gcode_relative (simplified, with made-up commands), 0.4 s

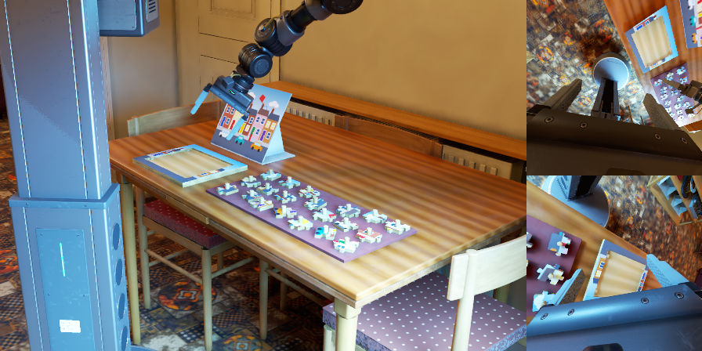R 280 -279 958, -3 56 -82, 14 82 56, 110. L 316 28 1257, 0 0 -100, 0 -100 0, 110. Base. Camera -1392 -494 1420, 94 4 -34, 5 -100 1

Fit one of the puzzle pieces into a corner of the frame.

T1 G91 G1 X-74.1 Y-53.5 Z-47.8 A-5.5 B-0.6 C-7.8 S110.0
